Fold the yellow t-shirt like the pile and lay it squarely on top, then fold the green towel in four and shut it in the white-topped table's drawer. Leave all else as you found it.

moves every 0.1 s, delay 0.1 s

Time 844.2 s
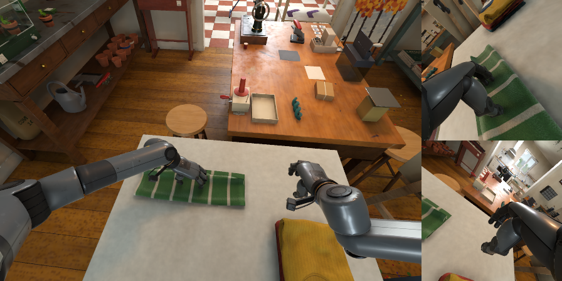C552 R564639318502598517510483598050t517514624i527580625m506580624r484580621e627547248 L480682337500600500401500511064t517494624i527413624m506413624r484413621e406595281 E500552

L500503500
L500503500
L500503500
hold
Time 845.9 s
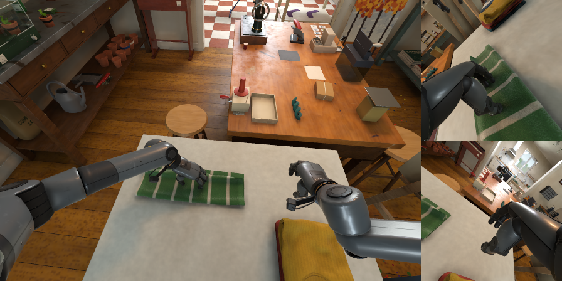C552 R564639318502598517510483598050t517514624i527580625m506580624r484580621e627547248 L480683337500600500401500511052t517488624i527419625m506420624r485422621e406595282 E500552

Lt500496500i500505500m500505500r500505500
L498504499t500496500i500505500m500505500r500505500
Lt500495500i500505500m500505500r500505500
L498503500i500505500m500505500r500505500
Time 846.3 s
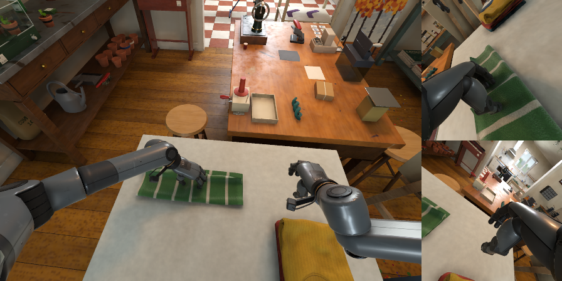C552 R564639318502598517510483598050t517514624i527580625m506580624r484580621e627547248 L480683337500600500401500511044t516485624i526424625m506425624r485428621e406595282 E500552

Lt500495500i500505500m500505500r500505500
Lt500495500i500505500m500505500r500505500
Lt500495500i500505500m500504500r500505500
Lt500494500i500505500m500504500r500505500
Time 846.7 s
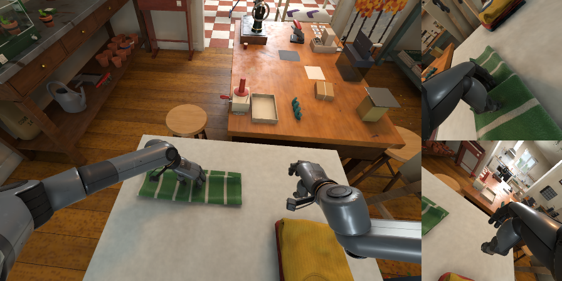C552 R564639318502598517510483598050t517514624i527580625m506580624r484580621e627547248 L480683337500600500401500511035t516482624i526429625m506430624r486434621e406595282 E500552

Lt501494500i500505500m500504500r500505500
Lt501494500i500505500m500504501r500505500
Lt501493500i499506500m500504501r500506500
Lt500493500i499506500m500505500r500506500
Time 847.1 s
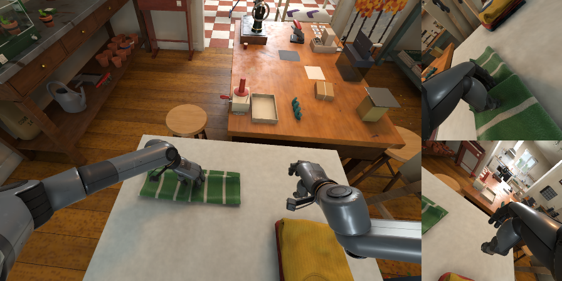C552 R564639318502598517510483598050t517514624i527580625m506580624r484580621e627547248 L480683337500600500401500511028t516478624i525433625m506434624r486439621e406595282 E500552

L498504499t500493500i499506500m500506500r501506500
Lt500492500i499507500m500506500r501506500
Lt500492499i499507499m500505500r501506500
L498503500t500491499i499508499m500506500r501506499
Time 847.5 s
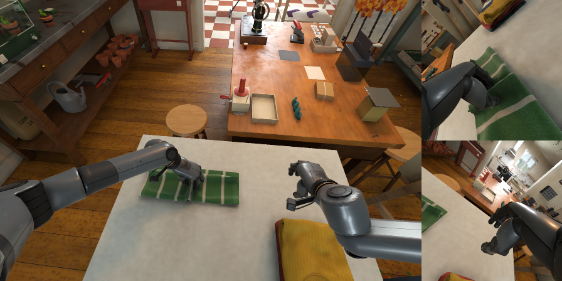C552 R564639318502598517510483598050t517514624i527580625m506580624r484580621e627547249 L480683337500600500401500511017t516473625i525438625m506439625r487446621e406595282 E500552

Lt501495499i499508499m500506500r500505499
L498504500m500506500
Li499507499m500506499
Li500501499m500506499
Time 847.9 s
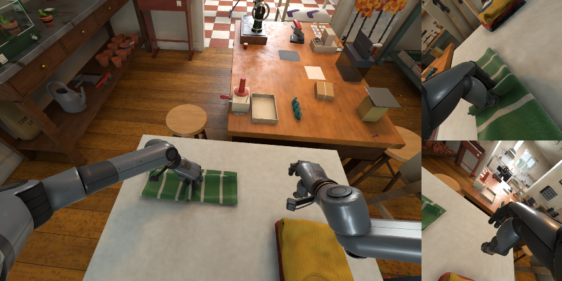C552 R564639318502598517510483598050t517514624i527580625m506580624r484580621e627547248 L481683337500600500401500511009t516471625i524445625m506446625r487451621e406595282 E500552

L497503500t501490498i500504499m500502499
Lt502482496i499508497m500504498
Lt503476493i499512496m500506497
Lt503475492i499513495
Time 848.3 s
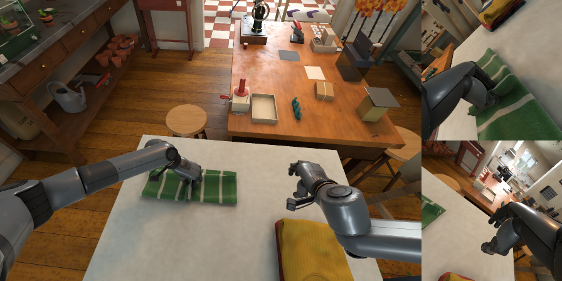C552 R564639318502598517510483598050t517514624i527580625m506580624r484580621e627547248 L480683337500600500401500511007t516470625i524446625m506446625r487452621e406595282 E500552

hold
Lm500507497
hold
L498504500
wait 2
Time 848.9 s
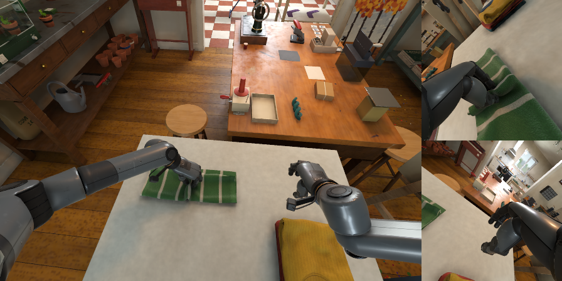C552 R564639318502598517510483598050t517514624i527580625m506580624r484580621e627547248 L480683337500600500401500511006t516469624i524447625m506446625r487452621e406595282 E500552

L498503500
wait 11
L498504500
hold
hold
L498503500
hold
hold
hold
hold
hold
hold
L498501500
L498497500
L498490500
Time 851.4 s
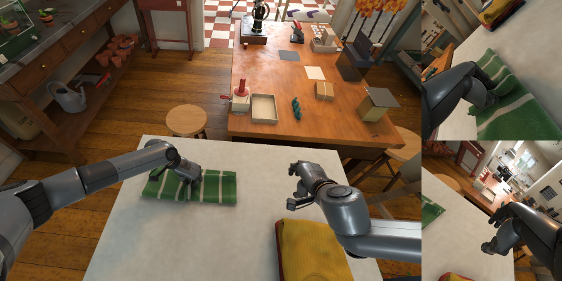C552 R564639318502598517510483598050t517514624i527580625m506580624r484580621e627547248 L480682337500600500401500511006t516469624i524447625m506446625r487452621e406595281 E500552

L499483500
L499480500500499499500
L499479500
L499480500
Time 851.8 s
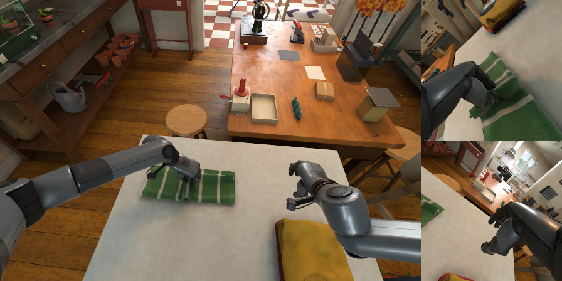C552 R564639318502598517510483598050t517514624i527580625m506580624r484580621e627547248 L480675337500600500401500510006t516469624i524447625m506446625r487452621e402592281 E500552

L499481500
L500485500
L500490500
hold
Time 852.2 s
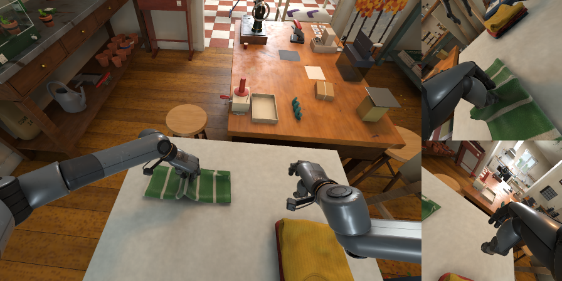C552 R564639318502598517510483598050t517514624i527580625m506580624r484580621e627547248 L479668337501600500401501510006t516469624i524447625m506446625r487452621e399589280 E500552

hold
hold
hold
L500497500
L500494500
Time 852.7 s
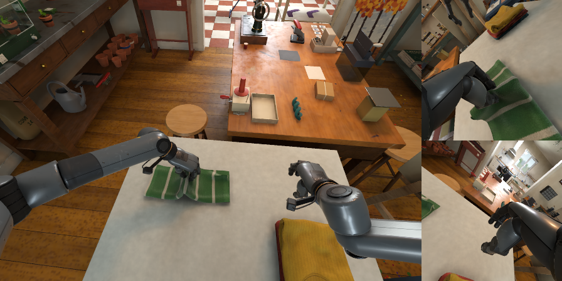C552 R564639318502598517510483598050t517514624i527580625m506580624r484580621e627547248 L479668337501600500401501510006t516469624i524447625m506446625r487452621e399589280 E500552

L500491500
L500487500
L500482499
L500478499499500501500
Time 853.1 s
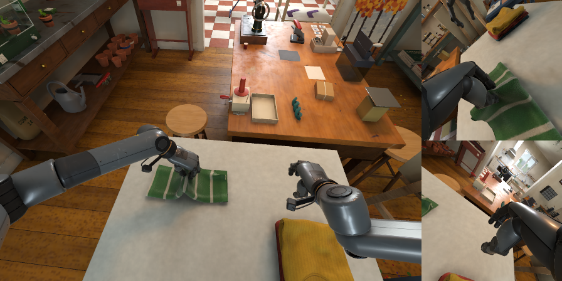C552 R564639318502598517510483598050t517514624i527580625m506580624r484580621e627547248 L479664337501600500401501510006t516469624i524447625m506446625r487452621e398588280 E500552

L500475499
L500474499500500500500
L500474499e492486501
L501474499
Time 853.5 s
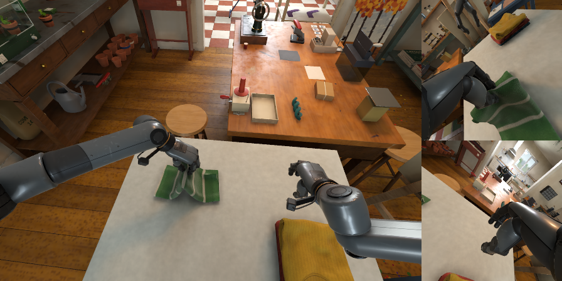C552 R564639318502598517510483598050t517514624i527580625m506580624r484580621e627547248 L479654336500600500401500510006t516469624i524447625m506446625r487452621e395584281 E500552

L500474499
L500474499
L500474499
L500474499
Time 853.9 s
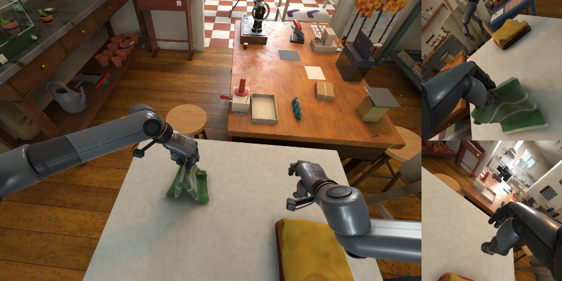C552 R564639318502599517510483598050t517514624i527580625m506580624r484580621e627547248 L479641336500600500401500510006t516469624i524447625m506446625r487452621e392578281 E500552

L500475499
L501476499
L500480500
L500484500
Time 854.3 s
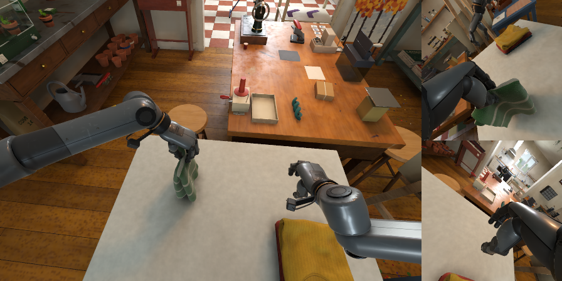C552 R564639318502598517510483598050t517514624i527580625m506580624r484580621e627547248 L479631336500600500401500510006t516469624i524447625m506446625r487452621e390574281 E500552

L500489500
L500494500
L500497500
hold
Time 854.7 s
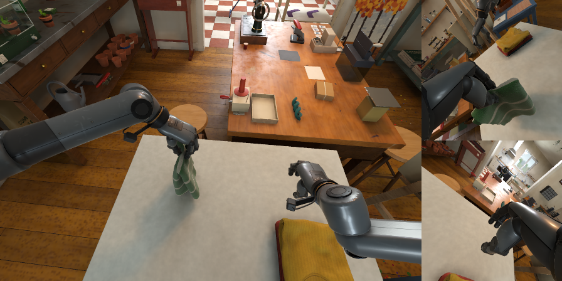C552 R564639318502598517510483598050t517514624i527580625m506580624r484580621e627547248 L479627336500600500401500510006t516469624i524447625m506446625r487452621e390573282 E500552

hold
hold
hold
hold
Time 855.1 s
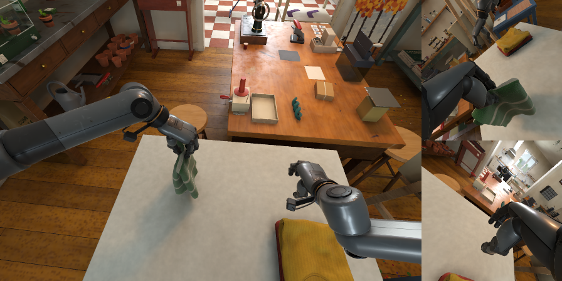C552 R564639318502598517510483598050t517514624i527580625m506580624r484580621e627547248 L479627336500600500401500510006t516469624i524447625m506446625r487452621e390572282 E500552

hold
hold
hold
B499500500
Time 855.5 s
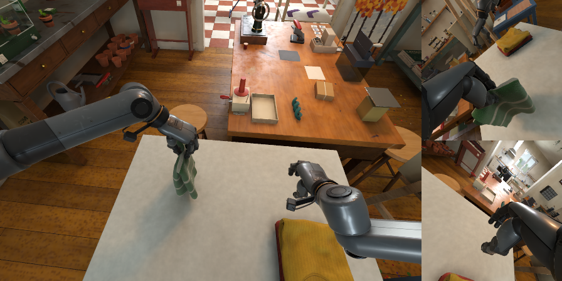C552 R564639318502598517510483598050t517514624i527580625m506580624r484580621e627547248 L479627336500600500401500510006t516469624i524447625m506446625r487452621e390572282 E500552

B492500502
B481500506
B468500511
B457499516
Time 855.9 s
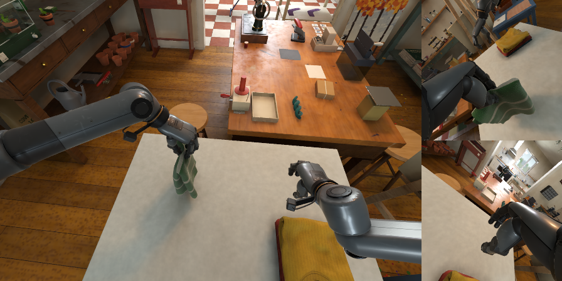C552 R564640317502599517510483598050t517514624i527580625m506580624r484580621e627547246 L479627335500600499401500510006t516469624i524447625m506446625r487452621e390572280 E500552

B448499519
B441499521
B437499520
R500500500 B435499522
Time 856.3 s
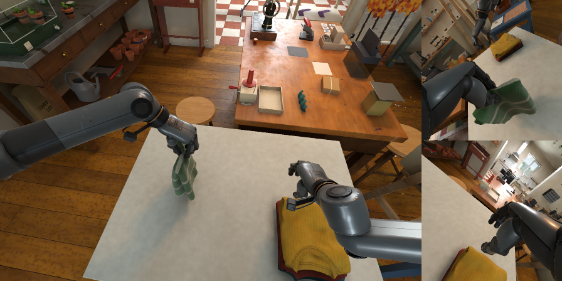C552 R564639318502599517510483598050t517514624i527580625m506580624r484580621e627547248 L480627336500600500401500510005t515469624i524447625m506446625r487452621e390572282 E500552

B435499522
B437499522
B443499520
B450499517
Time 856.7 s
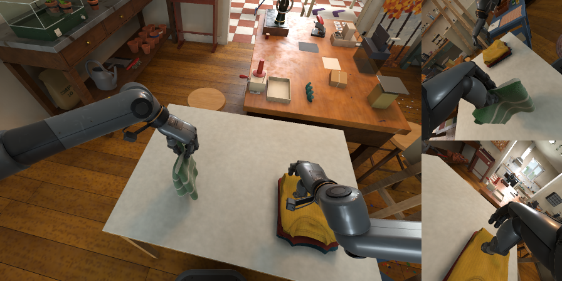C552 R564639318502598517510483598050t517514624i527580625m506580624r484580621e627548247 L479626336500600500401500510005t515469624i524447625m506446625r487452621e390573279 E500552

R501501502 B460499513
B470499509
Lm500508496 B481499509
B491500501
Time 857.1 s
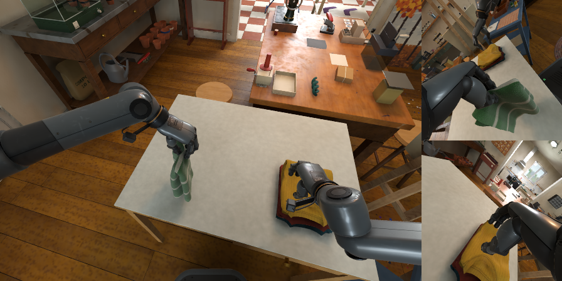C553 R562640314501599516510484598050t517514624i527580625m506580624r484580621e624547240 L478627331499600499401500510005t515469624i524447625m506446625r487452621e386572272 E500552

Li499512495 B491500493
B481500487
B469500479
R504502497 B458501473
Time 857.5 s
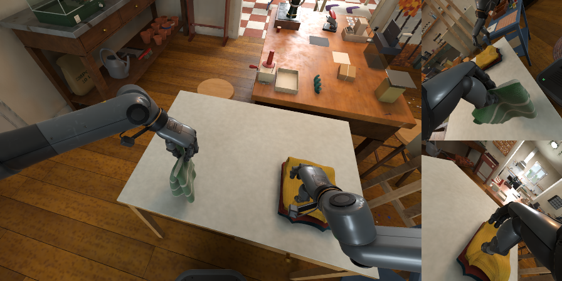C553 R564639312502599517510483598050t517514624i527580625m506580624r484580621e628546236 L480627329500600499401500510005t515469624i524447625m506446625r487452621e389571271 E500552

R500500495 L499499496 B449501468
B441502466
L499499495 B436502465
B434502463
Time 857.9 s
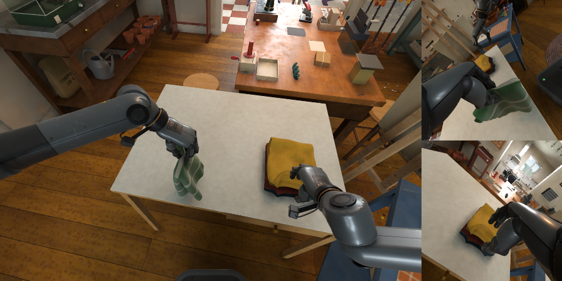C553 R564639312502599517510483598050t517514624i527580625m506580624r484580621e628546234 L480627329500600499401500510005t515469624i524447625m506446625r487452621e389572271 E500552

B436502464
B438503461
B442502470
B450501478
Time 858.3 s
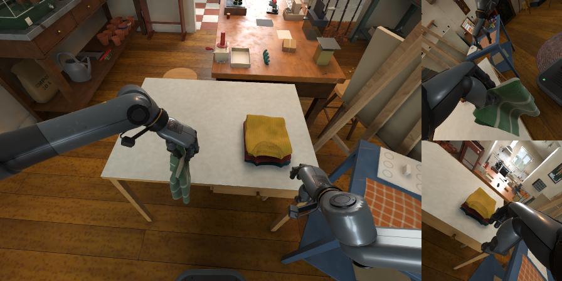C553 R563639312501599517510483598050t517514624i527580625m506580624r484580621e627546240 L480627330500600499401500510005t516469624i524447625m506446625r487452621e388572273 E500552

B461501480
B473501483
L499503503 B485500491
hold
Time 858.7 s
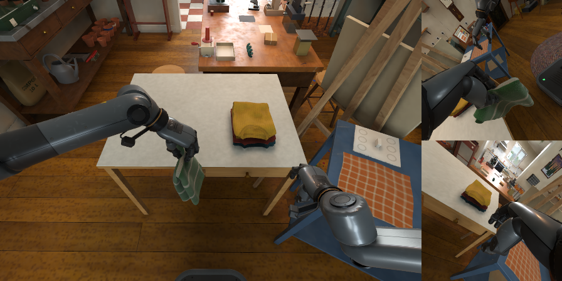C553 R564639312501598518510482598050t517514624i527580625m506580624r484580621e627546241 L480626330500600500401500510005t516469624i524447625m506446625r487452621e388572274 E500552

hold
hold
hold
L500499497
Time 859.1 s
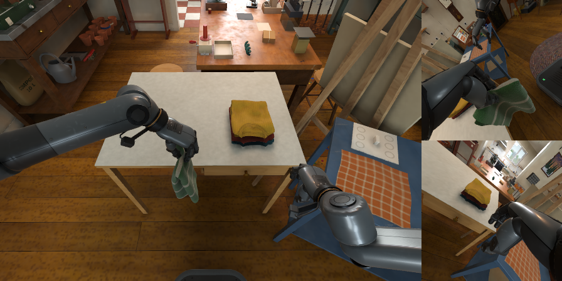C553 R564639312501599517510483598050t517514624i527580625m506580624r484580621e627546239 L480627329500600499401500510005t516469624i524447625m506446625r487452621e388571272 E500552

hold
hold
hold
hold
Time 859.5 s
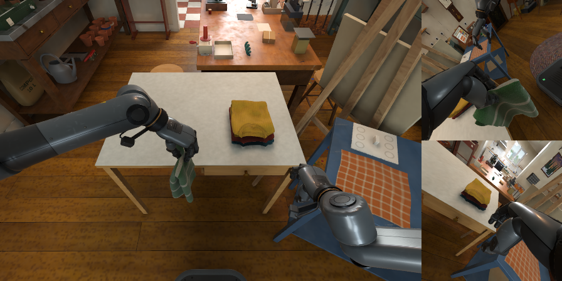C553 R564639312501599517510483598050t517514624i527580625m506580624r484580621e627546240 L480627330500600499401500510005t516469624i524447625m506446625r487452621e388572273 E500552

hold
R500500498 L500499497
R500502498
R500505498e500511507 Le508507509
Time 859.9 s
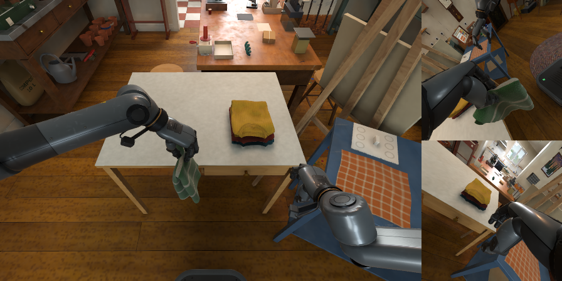C553 R564639312502599517510483598050t517514624i527580625m506580624r484580621e627546240 L480626329500600499401500510005t516469624i524447625m506446625r487452621e388571273 E500552

R501509498e500514507 Le508510510
R501512498e499518507 Le507511510
R501515498e500521507 Le507512511
R501518497e500523507 L500499498e507514511
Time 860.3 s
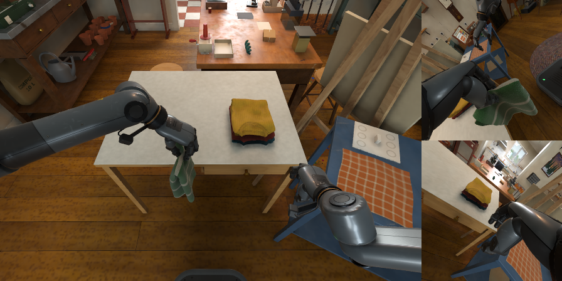C553 R563639312501599517510483598050t517514624i527580625m506580624r484580621e627546240 L480623329500600499401500510005t516469624i524447625m506446625r487452621e388570273 E500552

R501519497e500525507 Le507516511
R501520498e500526507 Le507517511
R501522498e500527507 L500500499e508517511
R501522498e500527508 Le508516511
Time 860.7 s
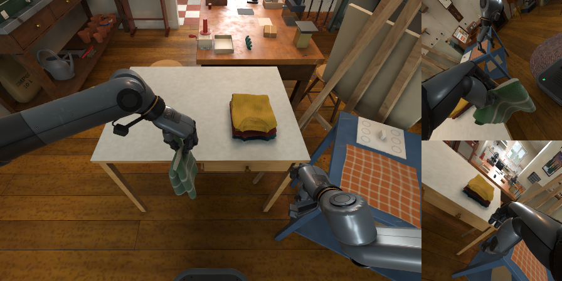C553 R563639312501599517510483598050t517514624i527580625m506580624r484580621e627547240 L480614329500600500401500510005t516469624i524447625m506446625r487452621e387567274 E500552

R501521498e500527508 Le508516511
R501520498e499526507 Le507516511
R501519498e499524506 Le507517511
R500516498e499522506 Le508516511
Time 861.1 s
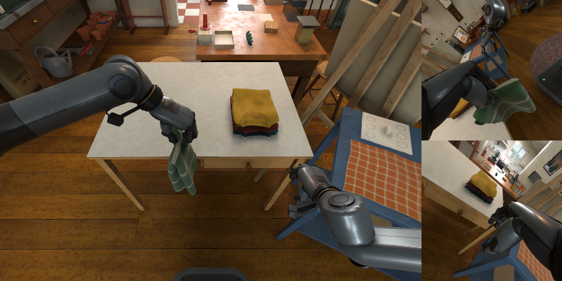C553 R563640312501599517510483598050t517514624i527580625m506580624r484580621e627546241 L480607330500600500401500510005t516469624i524447625m506446625r487452621e387564275 E500552

R500513498e500519506 L500500499e508513511
R501510498e500516507 Le508511510
R501508498
L500501498
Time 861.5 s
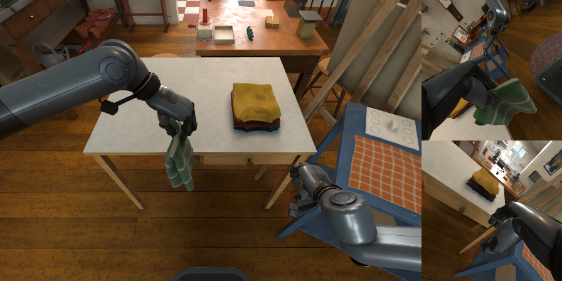C553 R563639312502599517510483598050t517514624i527580625m506580624r484580621e627546241 L480600330500600500401500510005t516469624i524447625m506446625r487452621e387561276 E500552

hold
hold
hold
hold
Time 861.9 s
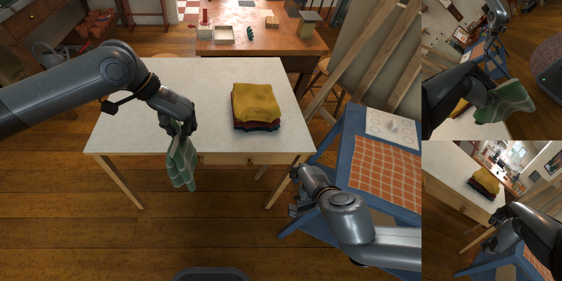C553 R563639312501599517510483598050t517514624i527580625m506580624r484580621e627546241 L480601330500600499401500510005t516469624i524447625m506446625r487452621e387562276 E500552

hold
hold
hold
hold
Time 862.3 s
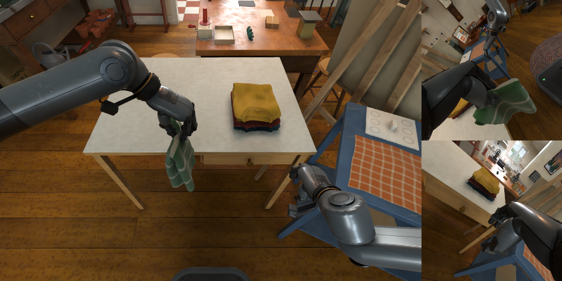C553 R563640312501599517510483598050t517514624i527580625m506580624r484580621e627546241 L480601330500600499401500510005t516469624i524447625m506446625r487452621e387562276 E500552

hold
hold
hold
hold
